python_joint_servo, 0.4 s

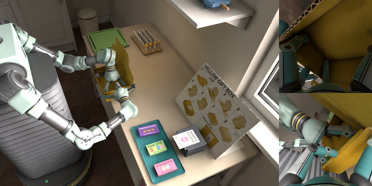R joints 30 29 -31 75 148 -83 116, 509 -81 105, 4 100 -6, 0 -6 -100, 142, tips 0 25 114, 98 60 125, -96 58 127. L joints 41 -8 -33 79 82 -135 2, 508 -69 26, 0 -28 -96, 3 96 -28, 137, tips 0 112 126, 52 -28 147, -53 -28 147. Torso joints 323. Base. Camera 223 -961 1036, 31 60 -74, 90 -44 2
right.servo_j([0.528, 0.512, -0.533, 1.315, 2.581, -1.446, 2.023])
right.gripper.move(0.142)
right.move_thumb(0.000, 0.025, 0.114)
right.move_index(0.098, 0.060, 0.125)
right.move_middle(-0.096, 0.058, 0.127)
left.servo_j([0.721, -0.136, -0.569, 1.373, 1.423, -2.364, 0.031])
left.gripper.move(0.137)
left.move_thumb(0.000, 0.112, 0.126)
left.move_index(0.052, -0.028, 0.147)
left.move_middle(-0.053, -0.028, 0.147)
torso.move(0.323)
base.move(0.000, 0.000, 0.000)

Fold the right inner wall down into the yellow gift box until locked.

right.servo_j([0.522, 0.493, -0.532, 1.283, 2.592, -1.462, 2.001])
right.move_thumb(0.000, 0.025, 0.108)
right.move_index(0.099, 0.052, 0.127)
right.move_middle(-0.100, 0.054, 0.125)
left.servo_j([0.721, -0.140, -0.565, 1.368, 1.421, -2.346, 0.015])
left.gripper.move(0.142)
left.move_thumb(0.000, 0.107, 0.129)
left.move_index(0.061, -0.043, 0.141)
left.move_middle(-0.059, -0.049, 0.142)
